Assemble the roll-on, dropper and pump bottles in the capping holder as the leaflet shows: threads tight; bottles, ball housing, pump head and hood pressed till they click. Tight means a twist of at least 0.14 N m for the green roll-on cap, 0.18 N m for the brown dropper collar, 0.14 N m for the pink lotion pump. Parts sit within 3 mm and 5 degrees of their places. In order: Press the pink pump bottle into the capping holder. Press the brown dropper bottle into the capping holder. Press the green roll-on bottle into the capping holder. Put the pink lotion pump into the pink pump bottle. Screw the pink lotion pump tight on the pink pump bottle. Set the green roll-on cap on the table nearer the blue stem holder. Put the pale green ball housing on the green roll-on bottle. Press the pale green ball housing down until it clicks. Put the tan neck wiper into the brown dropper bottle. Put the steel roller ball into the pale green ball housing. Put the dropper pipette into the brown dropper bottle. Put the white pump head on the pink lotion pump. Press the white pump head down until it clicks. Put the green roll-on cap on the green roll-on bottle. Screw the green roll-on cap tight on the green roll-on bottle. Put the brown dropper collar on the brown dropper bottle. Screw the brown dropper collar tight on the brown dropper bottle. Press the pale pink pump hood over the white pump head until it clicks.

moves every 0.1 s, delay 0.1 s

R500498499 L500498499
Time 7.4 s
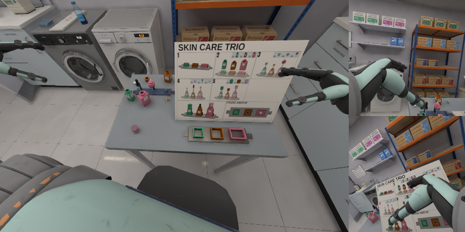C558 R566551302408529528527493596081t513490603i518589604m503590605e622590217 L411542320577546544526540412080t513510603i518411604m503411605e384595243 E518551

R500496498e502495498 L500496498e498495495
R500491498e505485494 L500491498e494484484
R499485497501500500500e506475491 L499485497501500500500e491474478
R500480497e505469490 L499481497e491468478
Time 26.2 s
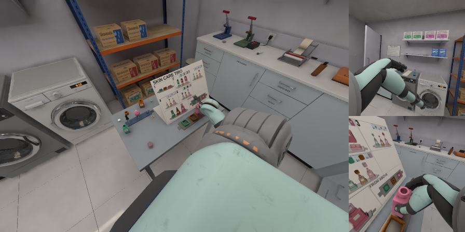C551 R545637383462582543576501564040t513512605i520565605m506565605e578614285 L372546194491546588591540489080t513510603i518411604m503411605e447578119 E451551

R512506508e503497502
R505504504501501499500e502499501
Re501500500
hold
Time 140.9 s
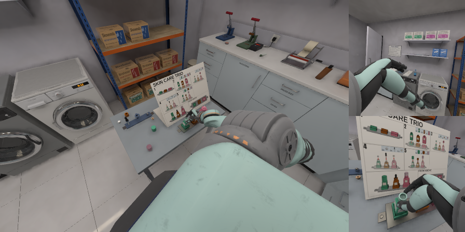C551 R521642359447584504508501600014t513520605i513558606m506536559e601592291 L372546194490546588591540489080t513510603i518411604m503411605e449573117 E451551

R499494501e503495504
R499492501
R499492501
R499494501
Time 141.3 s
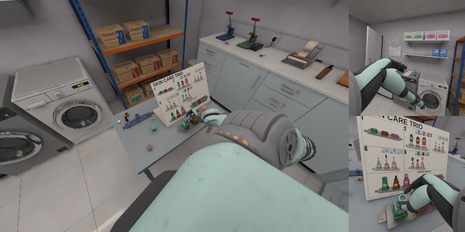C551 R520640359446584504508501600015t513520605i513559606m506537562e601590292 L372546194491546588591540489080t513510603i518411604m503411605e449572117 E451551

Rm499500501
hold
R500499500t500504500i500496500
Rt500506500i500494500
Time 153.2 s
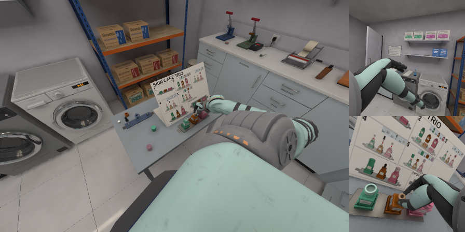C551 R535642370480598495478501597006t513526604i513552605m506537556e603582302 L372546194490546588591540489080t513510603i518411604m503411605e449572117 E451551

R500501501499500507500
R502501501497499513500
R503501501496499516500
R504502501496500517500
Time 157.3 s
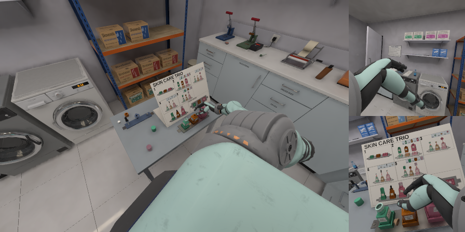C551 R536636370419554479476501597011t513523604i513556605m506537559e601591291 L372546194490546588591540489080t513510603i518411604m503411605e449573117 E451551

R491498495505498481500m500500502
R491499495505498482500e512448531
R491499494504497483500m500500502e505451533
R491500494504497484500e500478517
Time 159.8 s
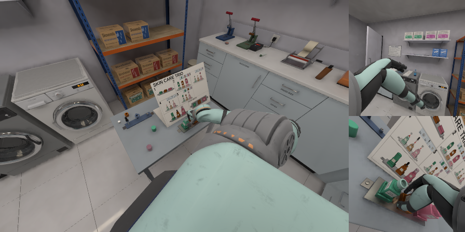C551 R527650362507600503462500593015t513520604i513559605m506537562e597589307 L372546194491546588591540489080t513510603i518411604m503411605e450573117 E451551

R500513501
R500510501
R500508500
R500506501
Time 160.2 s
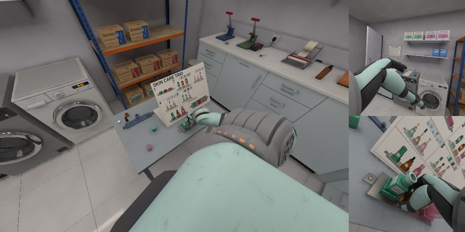C551 R528657362507600503462500593015t513520604i513559605m506537562e596592305 L372546194491546588591540489080t513510603i518411604m503411605e449573117 E451551

R500503501
hold
hold
Rt500504500i500496500
R500499501t500505500i500495500
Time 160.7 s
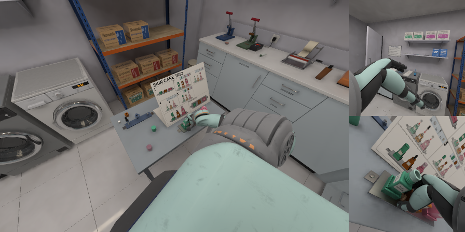C551 R528659362507600503462500593015t513520604i513559605m506537562e596593305 L372546194490546588591540489080t513510603i518411604m503411605e449573117 E451551

Ri500495500
Rt499504500i500495500
Rt499504500i500495500
Rt500501500i500498500
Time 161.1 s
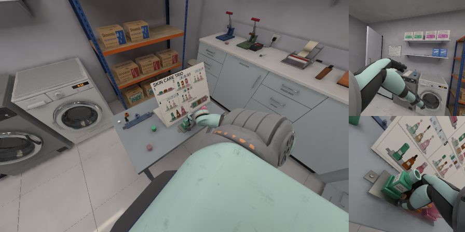C551 R528659362507600503462500593008t513525605i513553606m506537562e596593305 L372546194491546588591540489080t513510603i518411604m503411605e449573117 E451551

Rt501504499i501495499
Rt501505498i501495498m500500497
Rt501508498i501493498
hold
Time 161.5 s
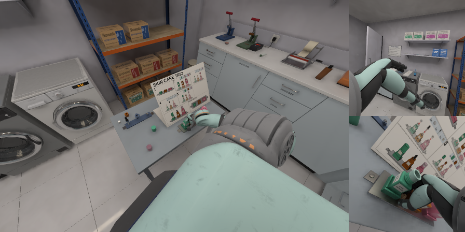C551 R528659362507600503462500593007t513525604i513552605m506537561e596593305 L372546194491546588591540489080t513510603i518411604m503411605e450573117 E451551

Rm500500497
hold
Ri501493498m500500497
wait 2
R499499500
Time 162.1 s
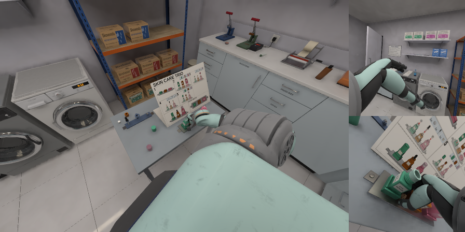C551 R528659362507600503462500593006t513526604i513552606m506537556e596593305 L372546194491546588591540489080t513510603i518411604m503411605e450573117 E451551

hold
R499499501
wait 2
R499496500
R499493500
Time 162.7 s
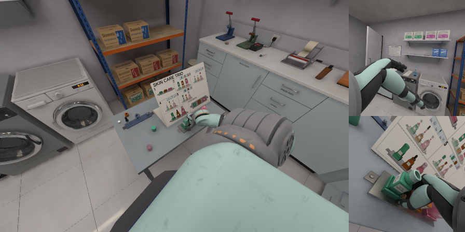C551 R528658362507600503462500593006t513526604i513552606m506537556e595593305 L372546194491546588591540489080t513510603i518411604m503411605e450573117 E451551

R499490500
R499487500
R498484500
R498482501e505489507
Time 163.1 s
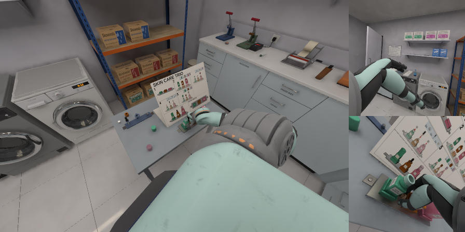C551 R527654362507600503462500593006t513526604i513552606m506537556e596591305 L372546194491546588591540489080t513510603i518411604m503411605e449573117 E451551

R498481501
R499481500
R499481500
R498481500
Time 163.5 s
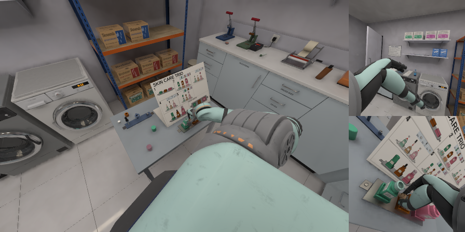C551 R527645361507600503462500593006t513526604i513552606m506537556e598586308 L372546194491546588591540489080t513510603i518411604m503411605e449572117 E451551

R491478497500501500500
R482476493500502500500
R469481488499503500500
R458488483499505500500
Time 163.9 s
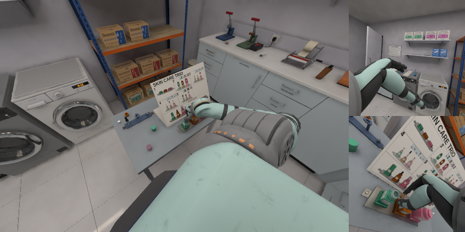C551 R521636359507600503464500593006t513526604i513552606m506537556e597585311 L372546194490546588591540489080t513510603i518411604m503411605e449572117 E451551

R453495480500506500500
R452500480500505500500
R454508480500505500500
R457516481500505500500e452535496
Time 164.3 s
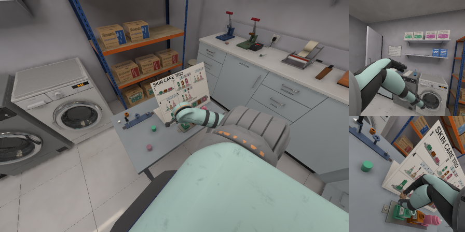C551 R502635350507600502472500596006t513526604i513552606m506537556e581602315 L372546194490546588591540489080t513510603i518411604m503411605e450572117 E451551

R465528485500505500500e463524494
R474538489500505500500e475516493
R486539494499504501500e487508495
R494535498499503501500e495503498
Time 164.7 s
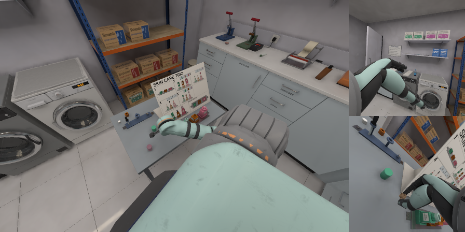C551 R488649344507600501480500598006t513526604i513552606m506537556e564614313 L372546194491546588591540489080t513510603i518411604m503411605e450572117 E451551

R499528500500502500500e499500500
R501519500
R501509501
R500502501
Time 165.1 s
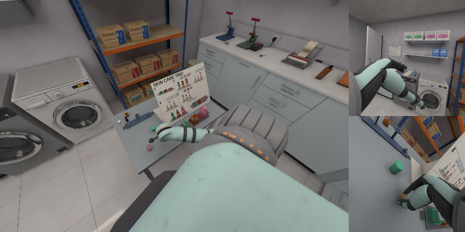C551 R487660343507600501482500598006t513526604i513552606m506537556e562615312 L372546194491546588591540489080t513510603i518411604m503411605e450573117 E451551

hold
hold
Rt500503499i500497499
Rt499500500i500499500
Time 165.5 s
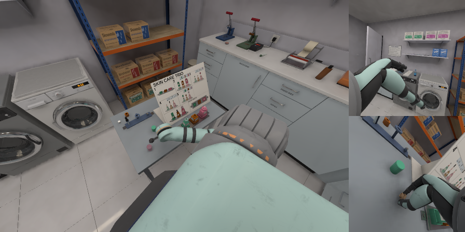C551 R487660343507600501482500598006t513526604i513552606m506537556e562615312 L372546194491546588591540489080t513510603i518411604m503411605e450573117 E451551

Rt500499500i500501500
Rt500498500i500502500
Rt500498500i500502500
Rt500497500i500503500
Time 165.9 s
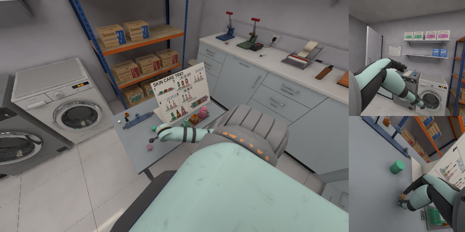C551 R487660343507600501482500598009t513524605i513554606m506537556e562615312 L372546194491546588591540489080t513510603i518411604m503411605e450573117 E451551

Rt500493500i500508500m500500502
Rm500499503
Rm499500505
Rm499500505
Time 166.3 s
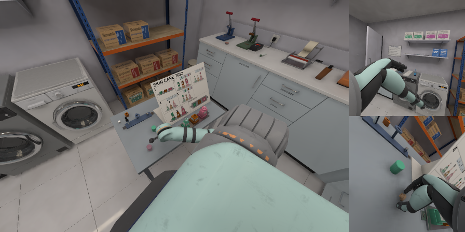C551 R487660343507600501482500598017t512519605i513560606m506537557e562615312 L372546194491546588591540489080t513510603i518411604m503411605e450573117 E451551

hold
Rm500500502
R501499501499501504500
R502498501498501511500i500499500
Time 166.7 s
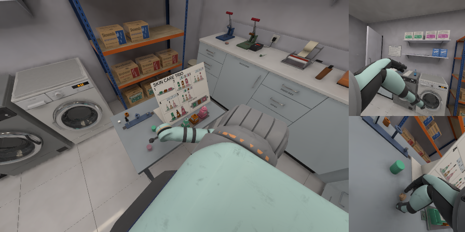C551 R487660343506600501482500598020t512517605i513562606m505536562e562615312 L372546194491546588591540489080t513510603i518411604m503411605e450573117 E451551

R503498501498501515500
R503498501497502516500
R503498501497502517500
R502498501498502517500
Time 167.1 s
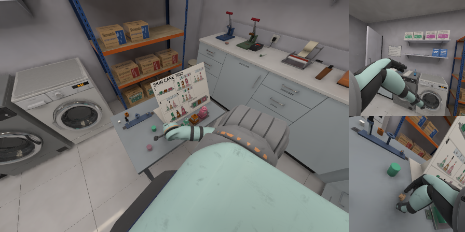C551 R487660343485599497485501599020t512517605i513562606m505536562e570611312 L372546194491546588591540489080t513510603i518411604m503411605e450573117 E451551

R502499501498502517500e520488499
R503499501498501517500
R503500501498501517500
R502501501498502517500
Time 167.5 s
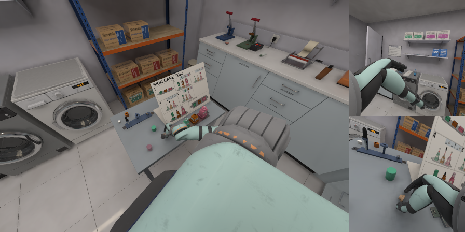C551 R487659343460591495487500599020t512517605i513562606m505536562e579606311 L372546194491546588591540489080t513510603i518411604m503411605e450572117 E451551

R501501501498502516500
R501501501498502516500
R502502501498502517500
R502502500499502517500
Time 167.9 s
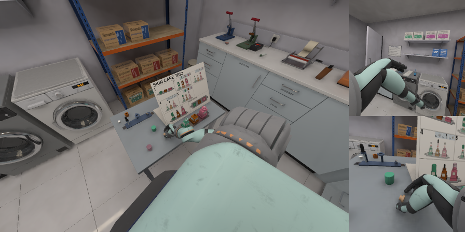C551 R487660344441581493489500599020t512517605i513562606m505536562e584605306 L372546194491546588591540489080t513510603i518411604m503411605e449572117 E451551

R501501500499501513500
hold
R500500501
R499500501500501501500
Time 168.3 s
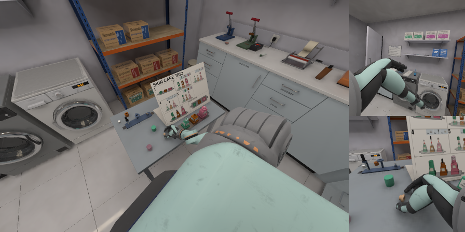C551 R487660344428569493491500600020t512517605i513562606m505536562e586606298 L372546194491546588591540489080t513510603i518411604m503411605e449572117 E451551

hold
R500499501500500500500
R500499501500498499500t500505500i500495500
R500500501500496500500t500505499i500495499
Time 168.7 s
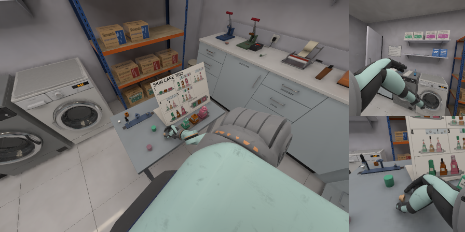C551 R487660344427568493491500600020t512517605i513562606m505536562e586607297 L372546194491546588591540489080t513510603i518411604m503411605e450572117 E451551

R501501501500496500500t500502500i500497500
Rt500502500i500497500
Rt500504499i500495499m500500498
Rt500501500i500498500m500500501
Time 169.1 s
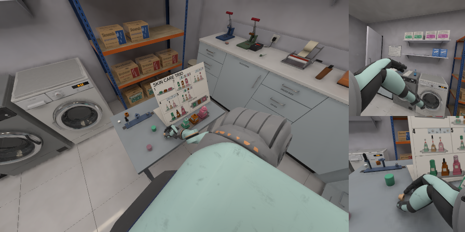C551 R488661343428568490487500599014t513521604i513557606m505536562e586605300 L372546194491546588591540489080t513510603i518411604m503411605e449572117 E451551

Rt500505499i500495499m500500499
Rt500500501i500500501m500500501
Rt500503500i500496500
Rt500503500i500496500
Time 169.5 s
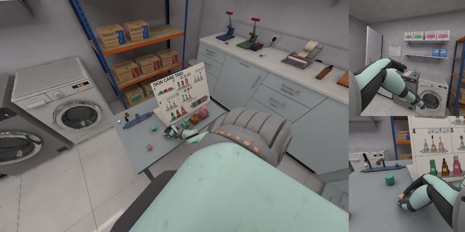C551 R488661344428568490487500599009t513524604i513554605m505536562e586605300 L372546194491546588591540489080t513510603i518411604m503411605e450572117 E451551

Rt500504500i500494500
Rt500501500i500498500
Rt501505499i501495498m500500498
Rm500500497
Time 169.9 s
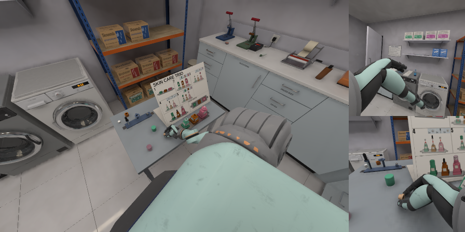C551 R488661344428568490487500599007t513524605i513552606m505536562e586605300 L372546194491546588591540489080t513510603i518411604m503411605e450572117 E451551

Rt500508498i501493498
Rm500500497
Rm500500497
hold
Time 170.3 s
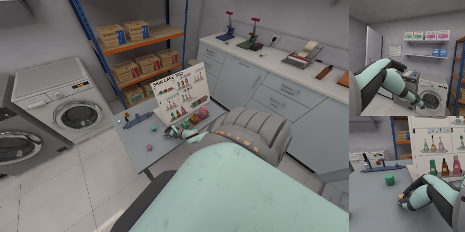C551 R488661344428568490487500599006t512525604i513551606m505537559e586605300 L372546194491546588591540489080t513510603i518411604m503411605e450572117 E451551

hold
R499494501500500499500
R499489501500499497500
R498490501501496491500
R498493501502493486500e499482536
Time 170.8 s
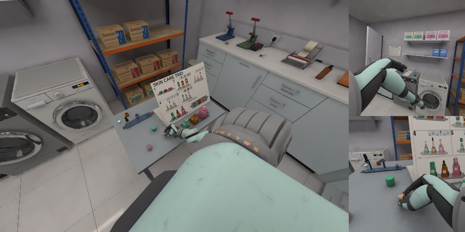C551 R487658344429570490486500599006t512525604i513551606m505537557e587604302 L372546194491546588591540489080t513510603i518411604m503411605e450572117 E451551

R498494501503492484500e496481538
R498494501503492483500
R498494501504492483500
R497494501504492483500
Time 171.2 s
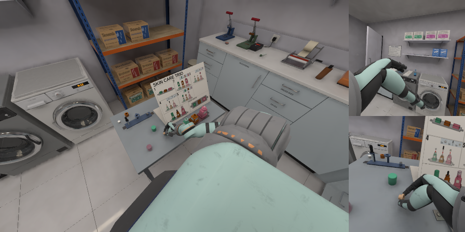C551 R487656343448585487476500597006t512525604i513551606m505537557e585596317 L372546194490546588591540489080t513510603i518411604m503411605e450572117 E451551

R497494500505493483500
R497494500505493484500
R497494500505492485500
R497494500506492484500
